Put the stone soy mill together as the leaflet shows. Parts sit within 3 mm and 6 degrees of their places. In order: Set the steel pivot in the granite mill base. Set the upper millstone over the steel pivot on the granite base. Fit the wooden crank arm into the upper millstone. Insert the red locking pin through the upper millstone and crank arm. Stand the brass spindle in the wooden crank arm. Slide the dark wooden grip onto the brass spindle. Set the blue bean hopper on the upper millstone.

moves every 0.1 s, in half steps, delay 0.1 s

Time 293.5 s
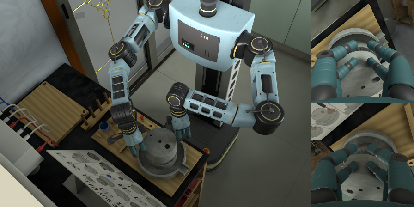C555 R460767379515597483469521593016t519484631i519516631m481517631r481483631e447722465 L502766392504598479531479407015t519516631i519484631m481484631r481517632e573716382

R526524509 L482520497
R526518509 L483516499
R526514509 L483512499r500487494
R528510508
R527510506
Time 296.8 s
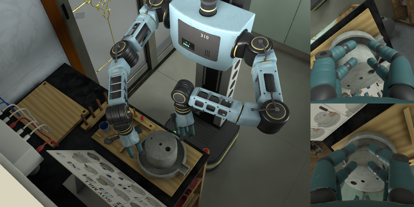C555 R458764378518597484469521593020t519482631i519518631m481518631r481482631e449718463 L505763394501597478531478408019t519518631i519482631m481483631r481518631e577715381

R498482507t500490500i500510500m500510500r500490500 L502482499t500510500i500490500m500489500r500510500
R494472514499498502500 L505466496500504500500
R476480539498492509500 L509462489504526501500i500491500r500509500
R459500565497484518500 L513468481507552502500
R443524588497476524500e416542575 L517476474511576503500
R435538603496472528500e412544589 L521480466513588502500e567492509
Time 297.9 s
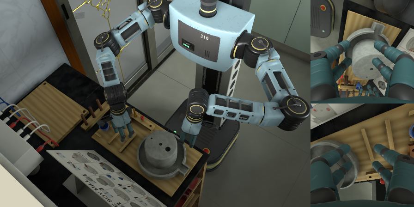C555 R440771405495598480443513581040t519472631i519528632m481528631r481472631e424727492 L510755384486599495453489412040t519528631i519472631m481472631r481528631e595713383

R433550610499472530500 L516488464490594524500
R436550605498474528500 L515488466488594529500
R443550596497476526500 L513486467486594529500
R459548571498482520500 L512486469484592530500
R475544543 L512484469478590532500
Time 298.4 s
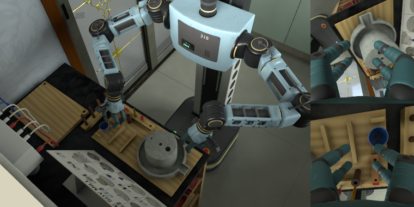C555 R427780424481595476428503569040t519472631i519528632m481528631r481472631e418728511 L512753377471596504414476454040t519528631i519472631m481472631r481528631e603714386

R487530521 L514484471469586535500
L515482473459582537500
L516480478453578539500
L517478480450576542500
L518478482450574542500
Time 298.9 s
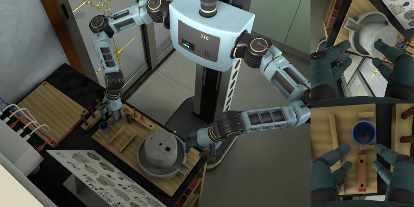C555 R424786429477594475425500566040t519472631i519528632m481528631r481472631e418729517 L515749371450586507416450522040t519528631i519472631m481472631r481528631e615714392

L520478482448572541500
L521478485438564536500
L521476487428556532500
L524476491421550530500
L525478492419546529500
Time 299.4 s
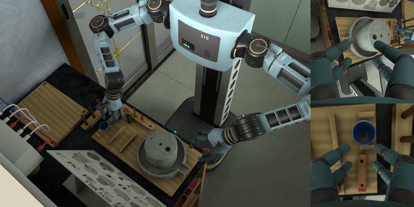C555 R424786429477594475425500566040t519472631i519528632m481528631r481472631e418729517 L518744367431573501453454575040t519528631i519472631m481472631r481528631e626711401

L525480494421544528500
L524484495426540526500
L519488494439532520500
L515492495457522515500
L508494500473514508500
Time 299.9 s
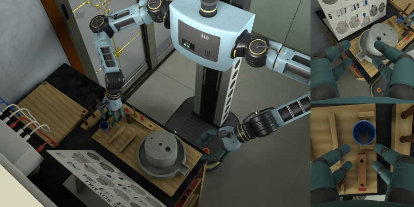C555 R424786429477594475425500566040t519472631i519528632m481528631r481472631e418729517 L522741365419557490481490598040t519528631i519472631m481472631r481528631e633707409

L504496501
hold
hold
hold
hold
hold
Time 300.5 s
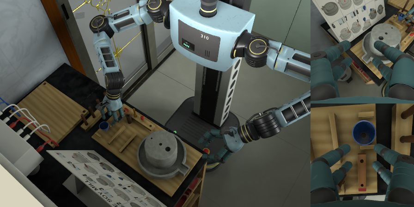C555 R424786429477594475425500566040t519472631i519528632m481528631r481472631e418729517 L523740364416553489487500599040t519528631i519472631m481472631r481528631e634706411

hold
R500500500 L497498505
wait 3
R501498502
hold
hold
R501512502500498500500
R503526503
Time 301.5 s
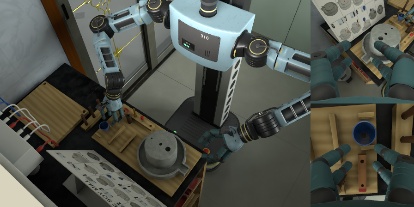C555 R424786429477594475425500566040t519472631i519528632m481528631r481472631e418729517 L523740365416553489487500599040t519528631i519472631m481472631r481528631e634707411

R503536503
R503536503
R501526504
hold
hold
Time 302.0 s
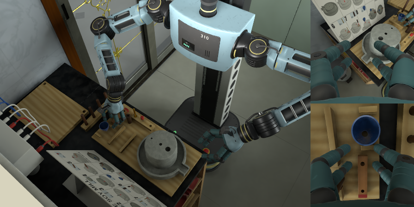C555 R424792429478594475424499566040t519472631i519528632m481528631r481472631e419731517 L523740365416553489487500599040t519528631i519472631m481472631r481528631e634707411

hold
hold
Rm500492501r500508501
Rm500487498r500513498
Rm500486498r500513498
Rm500486497r500514497
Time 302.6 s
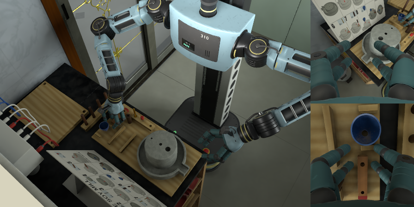C555 R424793429478594475424499565040t519472631i519528632m481520631r481480631e419731517 L523740365416553489487500599040t519528631i519472631m481472631r481528631e634707411

Rm500487497r500512497
Rm500486496r500513497
Rm500486495r500513496
Rm500486494
hold
hold
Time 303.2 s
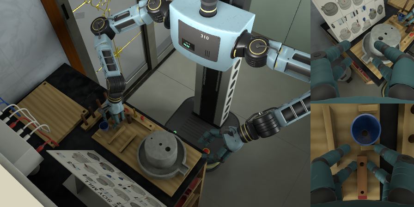C555 R424793429478594475424500565040t519472631i519528632m481515631r481484631e419731517 L523740365416553489487500599040t519528631i519472631m481472631r481528631e634707411

R500480500
R500458500
R502422499
R507398496500502500500
R517394487500512500500
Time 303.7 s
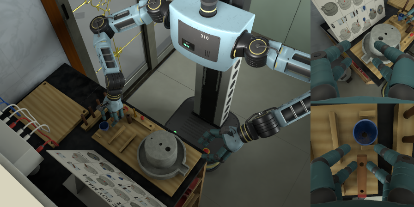C555 R424785429478594475424500566040t519472631i519528632m481515630r481484631e418730517 L523740365416553489487500599040t519528631i519472631m481472631r481528631e634707411

R525406478500528500500
R528432475500548500500
R528454475500566500500
R529472477500576500500
R530482476500582500500
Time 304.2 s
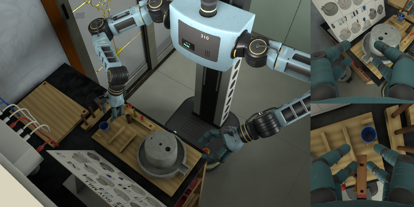C555 R429769424471594483450500586040t519472631i519528632m481515630r481484631e419726505 L523740365416553489487500599040t519528631i519472631m481472631r481528631e634707411

R534490475500582500500e530492414
R537494472499584502500e532472413 Le499508498
R541496469499582502500e534454412
R545498468499582502500e539448415
R545498470498584501500e544444418
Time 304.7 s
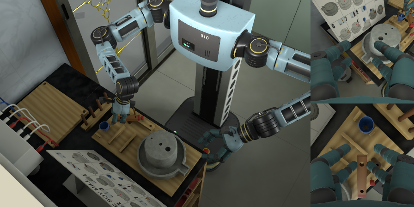C555 R437768418466594502505499600040t519472631i519528632m481515630r481484631e425721487 L523740365416553489487500599040t519528631i519472631m481472631r481528631e634707411

R545500470498584501500e549440420
R542502473498580501500e550448431 Le499504498
R538504474498574501500e549458439
R530512481498554501500e539478457
R519522488498532499500
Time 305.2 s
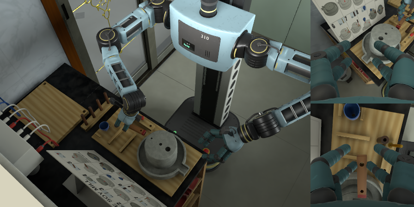C555 R445769412471594519556500583040t519472631i519528632m481515630r481484631e435711474 L523740365416553489487500599040t519528631i519472631m481472631r481528631e634708411

R509520495
hold
hold
R501502502500500500500
hold
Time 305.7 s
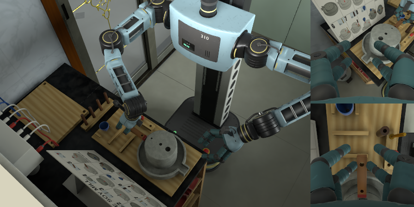C555 R447772412473594520560500580040t519472631i519528632m481515630r481484631e436712472 L523740365416553489487500599040t519528631i519472631m481472631r481528631e634708411

hold
hold
R505498503499500502500
R510496499
R514496498499500504500
R514496498499500504500
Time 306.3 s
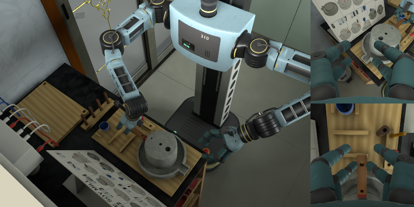C555 R448772411472594520560501580040t519472631i519528632m481515630r481484631e437712471 L523740365416553489487500599040t519528631i519472631m481472631r481528631e634708411

R510498499
R508498500
R510498497
R512498492
R519498488
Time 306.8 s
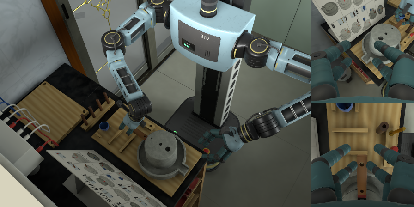C555 R450772410470593520560502580040t519472631i519528632m481515630r481484631e438712470 L523740365416553489487500599040t519528631i519472631m481472631r481528631e634708411

R526500484
R535500477
R538500474
R537498476
R532498480
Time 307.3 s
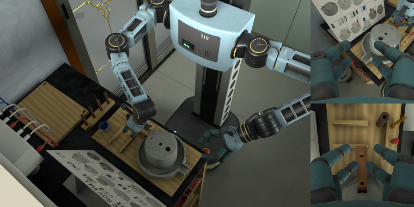C555 R455772406470593521561502579040t519472631i519528632m481515630r481483631e445712465 L523740365416553489487500599040t519528631i519472631m481472631r481528631e634708411

hold
hold
R506500498
hold
hold
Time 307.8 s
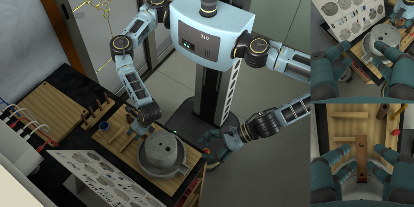C555 R458771404470593521561502580040t519472631i519528632m481514630r481483631e447712464 L523740365416553489487500599040t519528631i519472631m481472631r481528631e634708411

hold
R499500504498500499500
R494500508496500495500
R492502509490502486500
R490504509485502479500
R490504509485502479500
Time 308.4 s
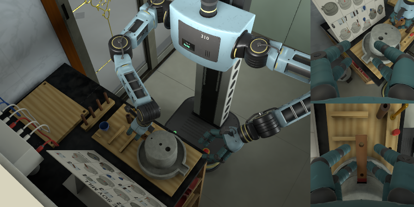C555 R458772404472594519561502579040t519472631i519528632m481514630r481483631e445712465 L523740365416553489487500599040t519528631i519472631m481472631r481528631e634708411

R492502509488502481500
hold
R499500504496500493500
R501500502
hold
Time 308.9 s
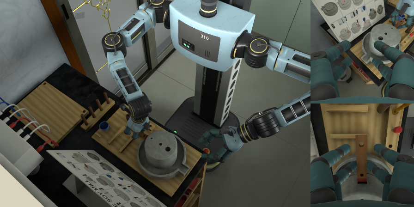C555 R457773405483598512562501579040t519472631i519528632m481514630r481483631e439713470 L523740365416553489487500599040t519528631i519472631m481472631r481528631e634708411

hold
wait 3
R504498501
R508498498499500502500
R511498495
R511500495
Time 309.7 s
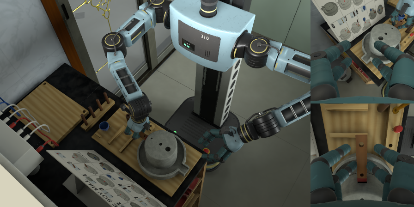C555 R457773404484598511562501579040t519472631i519528632m481514630r481483631e439714470 L523740365416553489487500599040t519528631i519472631m481472631r481528631e634708411

R513500494
R513500494
R513498494
R513498494
R511498495
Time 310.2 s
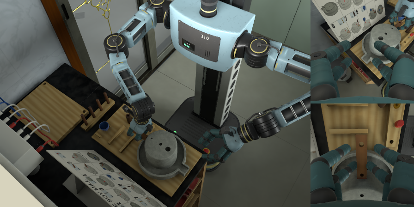C555 R460773402483598511562502579040t519472631i519528632m481514630r481483631e442714468 L523740365416553489487500599040t519528631i519472631m481472631r481528631e634708411

R511498495
R511500495
R513500494
hold
R504498499
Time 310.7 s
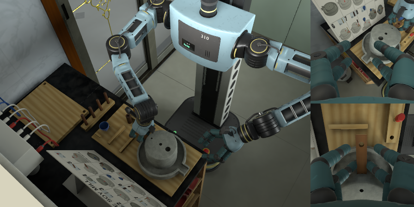C555 R462773401483598511562502579040t519472631i519528632m481514630r481483631e444714466 L523740365416553489487500599040t519528631i519472631m481472631r481528631e634708411

hold
hold
hold
R501500502m500493498r500507498
Rm500500499r500501500
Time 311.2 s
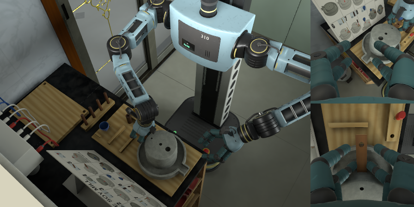C555 R462773400483598511562502579040t519472631i519528632m481515630r481483631e444714466 L523740365416553489487500599040t519528631i519472631m481472631r481528631e634708411

Rt500498500i500502500m500502500r500498500
Rt500496500i500504500m500504500r500496500
R499498504t500499500i500501500
R497498505t500501500
R489498512i500498500m500509501r500492500
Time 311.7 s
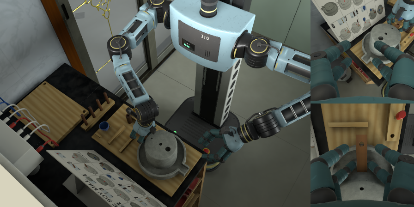C555 R463773400483598511562502579044t519470631i519530632m481519631r481479631e444714466 L523740365416553489487500599040t519528631i519472631m481472631r481528631e634708411

R478502517
R471504523
R470504524m500504500
R479502519
hold
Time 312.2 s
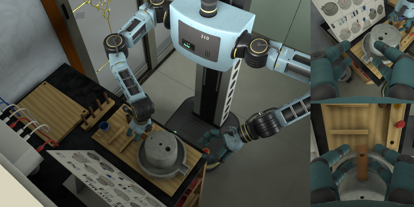C555 R458773403483598511562502579041t519471631i519529632m481527631r481472632e441714469 L523740365416553489487500599040t519528631i519472631m481472631r481528631e634708411

Rm500501500
hold
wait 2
Rm500491501r500509501
Rm500486498r500514498
Rm500486497r500515497
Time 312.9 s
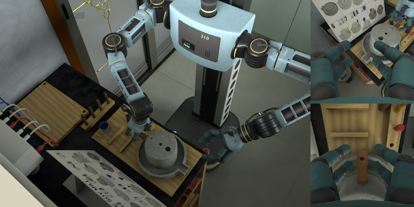C555 R457773404483598511562502579041t519471631i519529632m481524632r481475632e439714470 L523740365416553489487500599040t519528631i519472631m481472631r481528631e634708411

Rm500485496r500515496
Rm500487497r500514496
Rm500486496r500515495
Rm500486495r500515494
Rm500486494
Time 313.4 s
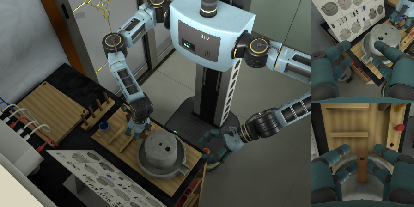C555 R457773404483598511562502579041t519471631i519529632m481516631r481485631e439714470 L523740365416553489487500599040t519528631i519472631m481472631r481528631e634708411

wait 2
R506498498502498501500
R510496493503498503500
R514494490504498505500
R514494490504498505500
hold
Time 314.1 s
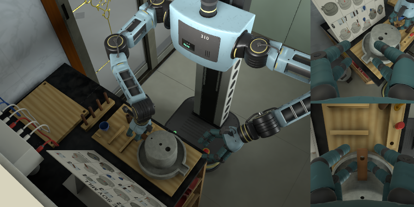C555 R459773402481597513561502579041t519471631i519529632m481516631r481485631e443713467 L523740365416553489487500599040t519528631i519472631m481472631r481528631e634708411

hold
hold
hold
hold
R501500502m500489496r500511496 L494488508t500499500i500501500m500502500r500499500
Rm500496499r500504499 L484480517500502500500t500495499i500507499m500508499r500493499
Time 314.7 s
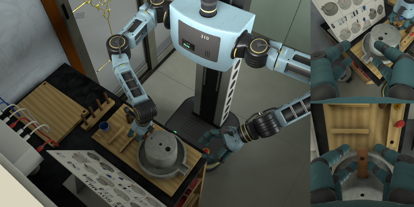C555 R460773402480597513560502580041t519471631i519529632m481516631r481485631e444713466 L523740365416553489487500599040t519528631i519472631m481472631r481528631e634708411

Rt500499500i500501500m500501500r500499500 L462490539500508500500t500499500i500501500m500501500r500499500
R501498502t500496500i500504500m500503500r500497500 L439510562500512500500t500494499i500508498m500509498r500491498
Rt500499500i500501500r500497500 L421528578499516498500t500501500i500499500m500498500r500501500
R501492502t500501500 L414536589499518498500
R499478504i500498500m500506500r500494500 L411540592499518498500i500497501
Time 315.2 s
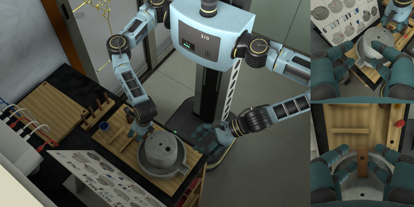C555 R460773402480597513560502580045t519469631i519530632m481519631r481482631e444713466 L513741374416554494493500600031t519524630i519477630m481477630r481523630e629710405

R497462505500496500500t500502500m500509500r500491500 L409540594499518498500
R486448515496482493500 L407542595501518498500
R470444524493462483500 L407542595499518498500
R453454537488440474500 L407542595499518498500
R441466545486424467500 L407540595499518498500
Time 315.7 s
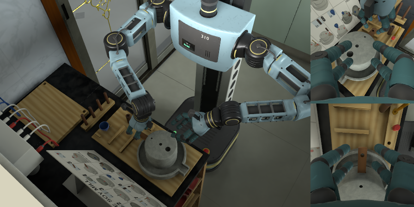C555 R458766403482598510554501584041t519471631i519529632m481527631r481473631e440710469 L497749391417555504505500600035t519526631i519474631m481474631r481525631e618716395

R436474551483414463500m500501500 L407540595500518500500e394544455
R436476551479412465500 L409542592500518500500e390544462
R438476552472410475500 L409542592499518498500e384546470
R439476554462412484500 L409542592499518498500
R440474556453412489500 L409542594499518498500
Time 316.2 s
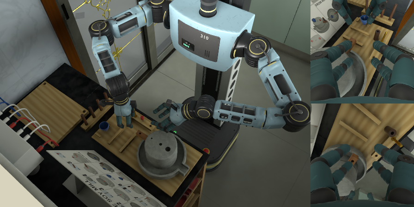C555 R445759413506599490494510599041t519472631i519529632m481528631r481472631e421712494 L476759411419556516519500598035t519526631i519474631m481474631r481525631e593728385

R442472557450414492500 L413546591499518498500
R442468557446416502500 L424558579499516498500
R445466559443420513500 L438568565499514498500
R447466560440424522500 L462566541
R450464563436428530500 L482556522
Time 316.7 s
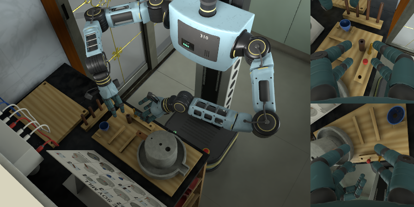C555 R434753423520590462442542569041t519472631i519529632m481528631r481472631e415715522 L460770428422557525530500595035t519526631i519474631m481474631r481525631e573738387

R451464565436432536500 L496536507
R453462566436438542500
R454464568438444552500
R456464568439452562500
R458468567442460565500
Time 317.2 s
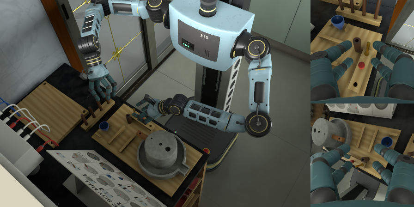C555 R424746436520573434409539516041t519472631i519529632m481528631r481472631e422713551 L458776430422557526531500595035t519526631i519474631m481474631r481525631e572740388

R463470563446466562500
R470478553457472551500
R478484538470480538500 L502500499
R487490521482488524500
hold
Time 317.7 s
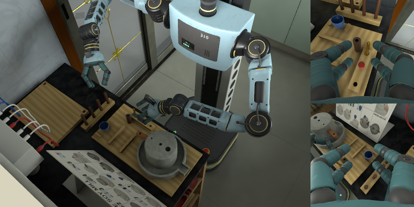C555 R417741447511555417401503489041t519472631i519529632m481528631r481472631e432707566 L458776430422557525531500595035t519526631i519474631m481474631r481525631e572740388

hold
R502498501
hold
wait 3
R506498500 L504498499
hold
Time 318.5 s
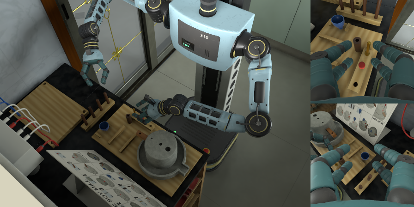C555 R416740447511553416401500487041t519472631i519529632m481528631r481472631e432707567 L458776430422558525531500595035t519526631i519474631m481474631r481525631e572740388

hold
hold
hold
L504512499
L504526499
L506536498501502502500
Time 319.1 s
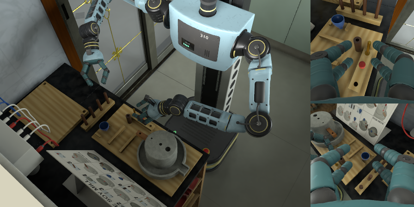C555 R416740447511553416401500487041t519472631i519529632m481528631r481472631e432706567 L458778429422557525531500595035t519526631i519474631m481474631r481525631e572741388

L504536499
L504524499
hold
hold
L502500501
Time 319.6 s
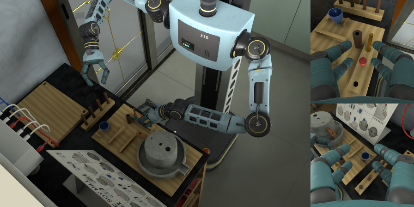C555 R416740447511553416401500487041t519472631i519529632m481528631r481472631e432706567 L458782429422557526532500595035t519526631i519474631m481474631r481525631e573742389

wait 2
Lm500507501r500493502
Lm500514497r500486497
Lm500515496r500485496
Lm500515496r500484495
Lm500513496r500487496
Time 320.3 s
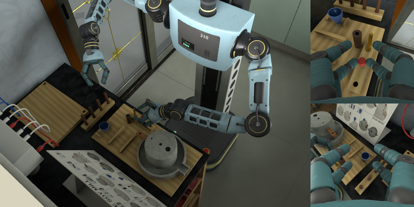C555 R416740447511553416401500487041t519472631i519529632m481528631r481472631e432706567 L458782429422557526532500595035t519526631i519474631m481486629r481514629e573742389

Lm500513495r500487495
Lm500514494r500486494
hold
Lm500513495
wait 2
L502482501
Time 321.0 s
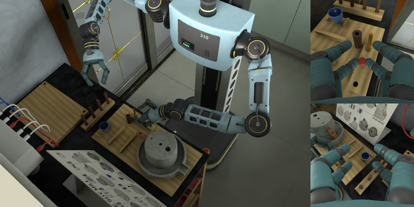C555 R416740447511553416401500487041t519472631i519529632m481528631r481472631e432706567 L458782429422557526532500595035t519526631i519474631m481486629r481513629e573742389

L502462499
L505428494
L508404485
L515390468
L522390447
